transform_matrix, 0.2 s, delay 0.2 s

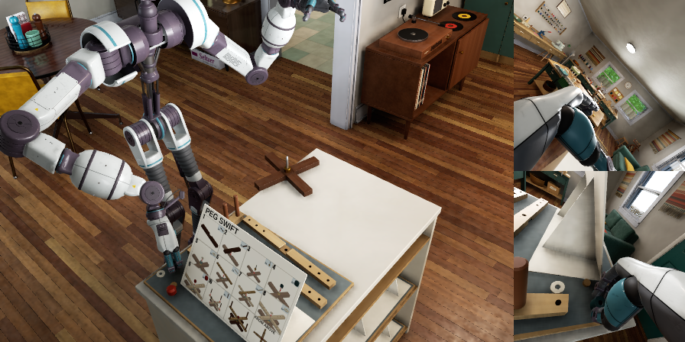R 612 -473 43, 0 -1 -100, 86 -51 1, 19, tips 22 38 153, 35 76 154, 9 80 154. L 519 488 561, 68 -72 -12, -73 -68 -2, 119, tips 21 13 152, 30 -130 154, 6 -130 154. Base. Camera 1613 -1044 1329, -54 55 -64, 74 67 -6
right matrix: 0.514 0.858 0.003 0.612 0.858 -0.514 -0.011 -0.473 -0.008 0.009 -1.000 0.043; gripper: 0.019; thumb: 0.022 0.038 0.153; index: 0.035 0.076 0.154; middle: 0.009 0.080 0.154
left matrix: 0.065 -0.730 0.681 0.519 -0.105 -0.683 -0.723 0.488 0.992 -0.024 -0.121 0.561; gripper: 0.119; thumb: 0.021 0.013 0.152; index: 0.030 -0.130 0.154; middle: 0.006 -0.130 0.154
base: 0.000 0.000 0.000

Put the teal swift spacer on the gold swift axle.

right matrix: 0.514 0.852 0.099 0.612 0.858 -0.512 -0.049 -0.459 0.010 0.110 -0.994 0.107; gripper: 0.005; thumb: 0.026 0.071 0.139; index: 0.031 0.059 0.148; middle: 0.008 0.062 0.146
left matrix: 0.065 -0.730 0.681 0.518 -0.105 -0.683 -0.722 0.488 0.992 -0.025 -0.121 0.561
